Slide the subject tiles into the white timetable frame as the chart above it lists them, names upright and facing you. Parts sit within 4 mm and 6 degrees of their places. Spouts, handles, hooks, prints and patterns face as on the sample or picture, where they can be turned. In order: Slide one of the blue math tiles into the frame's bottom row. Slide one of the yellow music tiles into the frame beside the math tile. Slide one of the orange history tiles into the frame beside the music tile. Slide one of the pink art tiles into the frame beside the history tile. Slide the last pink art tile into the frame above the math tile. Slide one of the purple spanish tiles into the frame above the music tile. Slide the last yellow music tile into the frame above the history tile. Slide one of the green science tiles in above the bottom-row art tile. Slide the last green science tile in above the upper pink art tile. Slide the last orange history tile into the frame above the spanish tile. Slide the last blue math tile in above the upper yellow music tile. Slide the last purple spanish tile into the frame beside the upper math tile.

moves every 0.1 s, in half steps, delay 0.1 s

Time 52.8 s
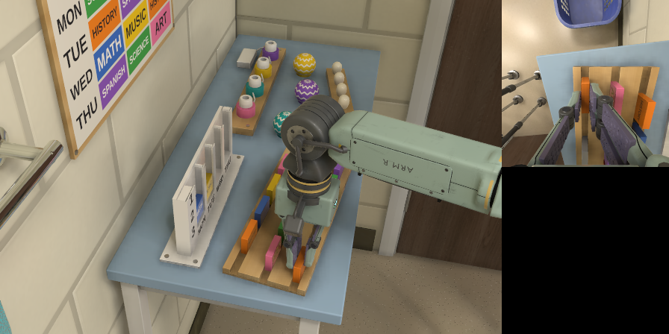C538 R528679417500600500406500534012e608613374

hold
hold
hold
R500486500
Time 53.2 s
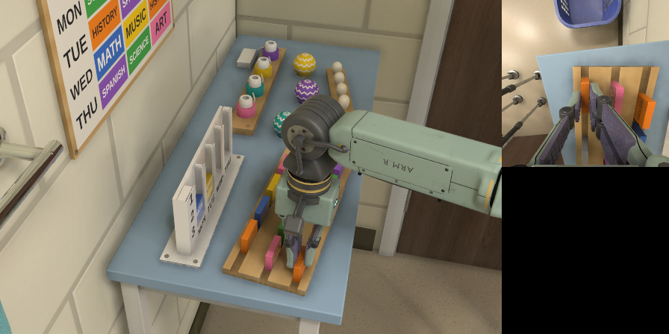C538 R528679417500600500406500534011e608613374

R500468500
R500446500
R499428502500506500500
R495424507500522500500
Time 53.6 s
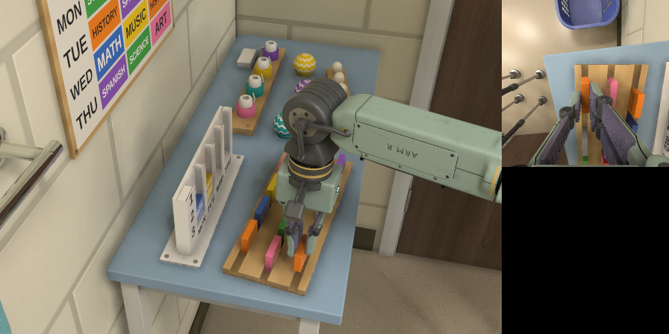C538 R528668417500600500407500536011e608608375

R490428515500544500500
R478442529498568499500
R469450542498588499500
R466460549500598500500
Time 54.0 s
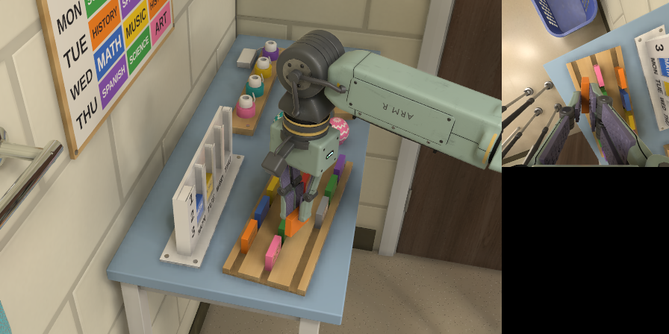C538 R524655423500600500433500574011e602605379

R463466554500602500500
R460472555500600500500
R459474557500602500500
R459474557500604500500
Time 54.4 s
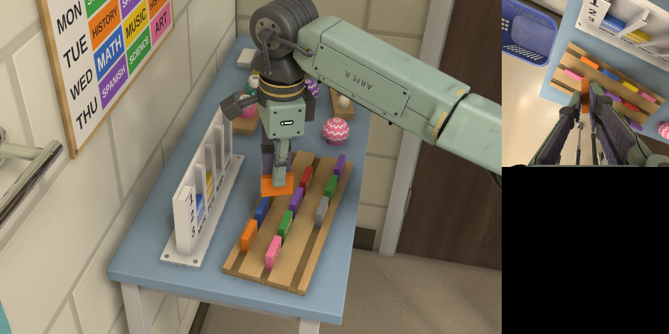C538 R517648433500600500493500600011e592606384

R459476557500602500500
R458478558502602501500e448498547
R458480558501604503500e453486550
R459480559501604503500e455490551
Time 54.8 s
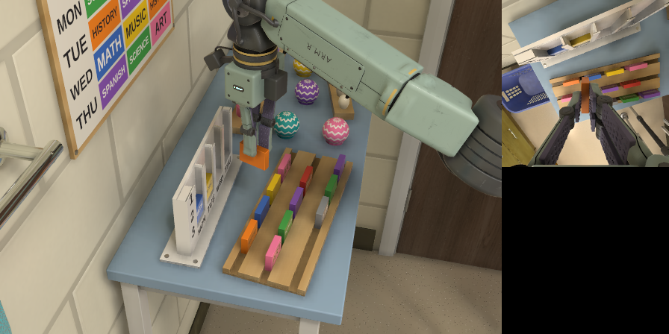C538 R506643447500600500571500571011e577606396

R459482559499602502500
R458488558500598500500
R456492560500596500500
R458504558500578500500
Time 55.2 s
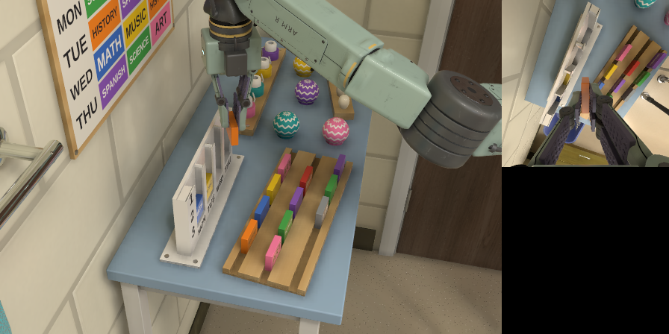C538 R497640460501600500600499504011e566607409

R461514556499558502500
R473522540501532503500
R485524521
R494516505502502501500
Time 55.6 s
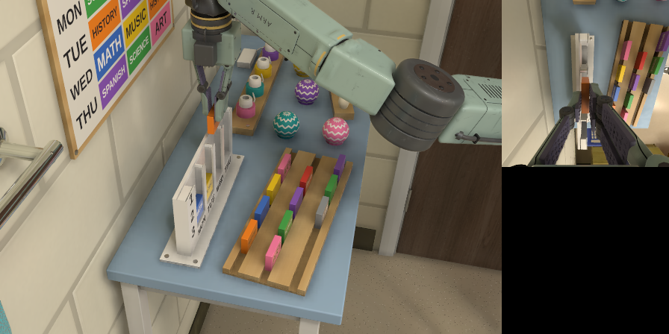C538 R491644469500600500597500477011e561610417

hold
hold
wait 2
R500510500
R500518500
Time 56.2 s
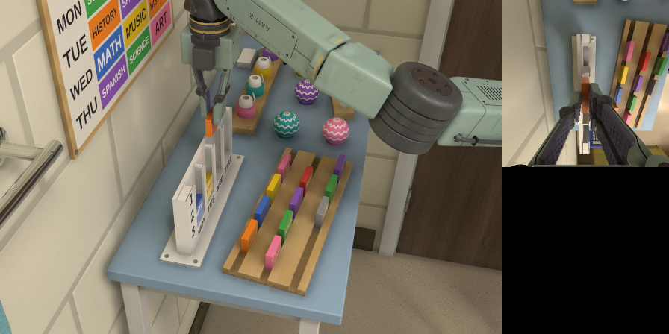C538 R491645469500600500597500477011e560610417

R501528498e504502491
R501532498e507494490
R500530500e506496492
R499524502500500500518e501506496
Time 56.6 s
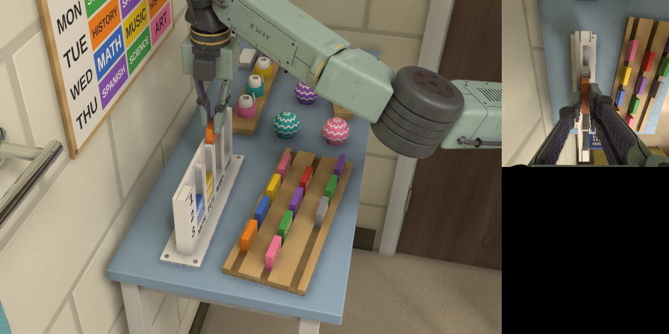C538 R491651469500600500597500477011e561610415

R502516501
R500506500
hold
hold
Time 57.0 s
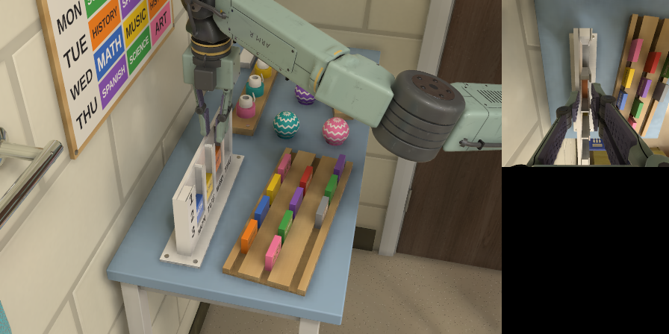C538 R491654469500600500597500477021e561611415

hold
hold
hold
R502498501
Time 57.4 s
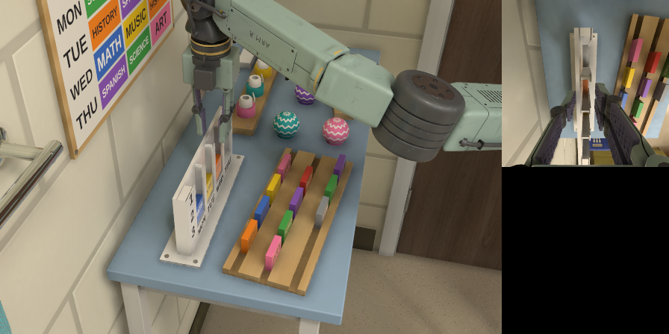C538 R491654469500600500597500477029e561611415

R504486501
R511474502
R534470511
R561478520500502500500
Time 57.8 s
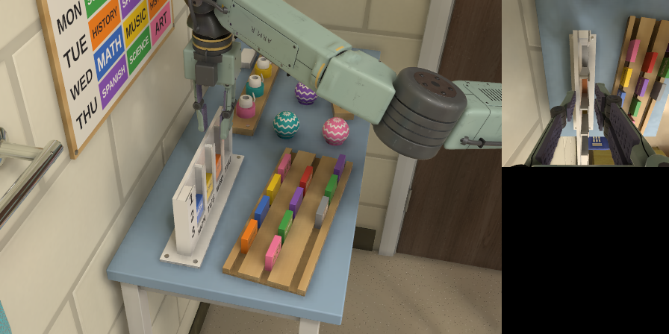C538 R493650469500600500597500477029e563609414

R582502525500506500500
R588530527501506498500
R590552528501508498500
R581562524499510497500
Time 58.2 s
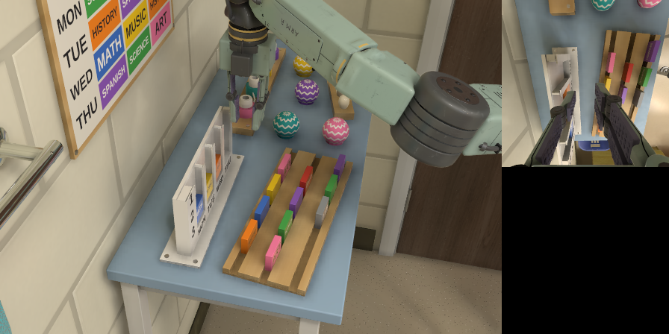C538 R510652475499600500596501473029e568610405

R568574520499510497500
R552578516501508498500
R529566510501506498500
R512542504
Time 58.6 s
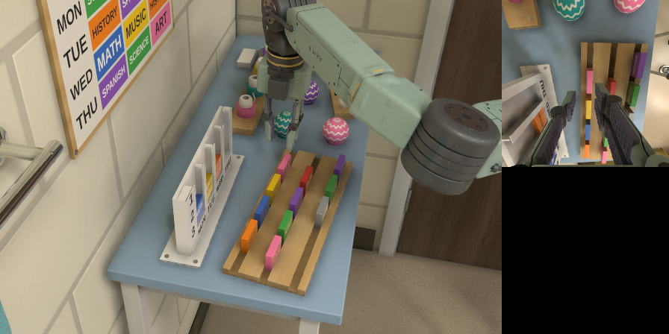C538 R523668479499600500594500467029e569617401

R503522502
hold
hold
hold
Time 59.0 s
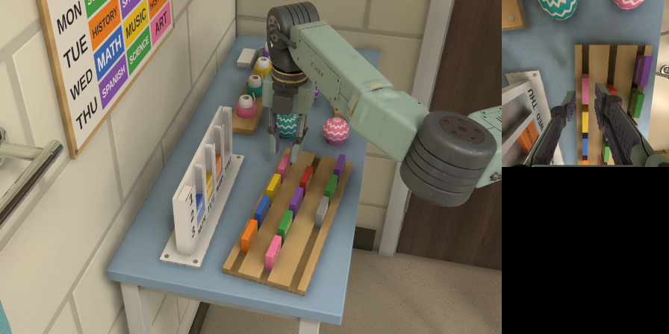C538 R524672479500600500594500466029e569618401

R500512500
R500526500
R501532498
R501528498500502500471
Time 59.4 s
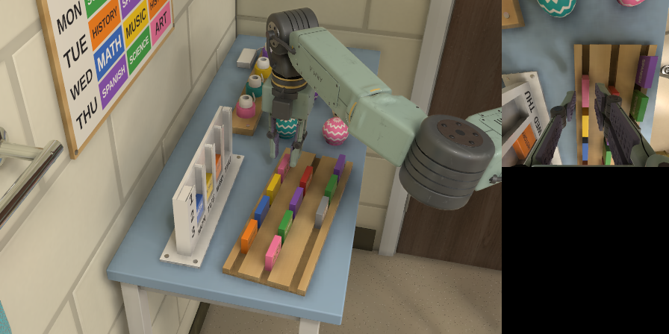C538 R524676479500600500594500466029e568620400

R500518500
R500508500
hold
hold
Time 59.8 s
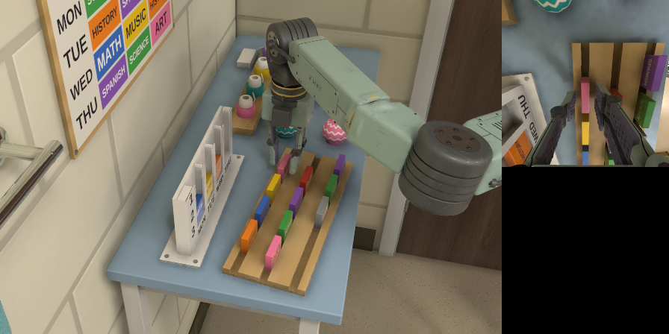C538 R524679479500600500594500465026e568621400

hold
hold
hold
hold
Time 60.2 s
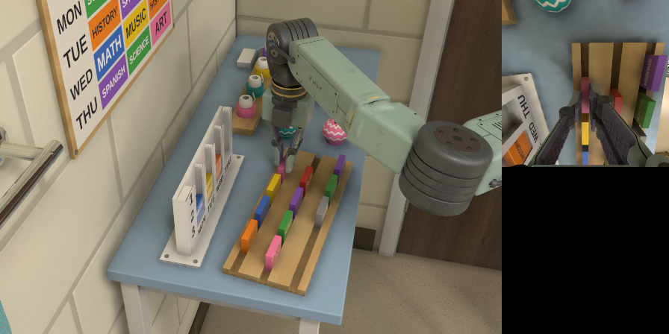C538 R524679479500600500594500465012e568621400

R500488500
R500470500
R500442500
R497418501500498500500
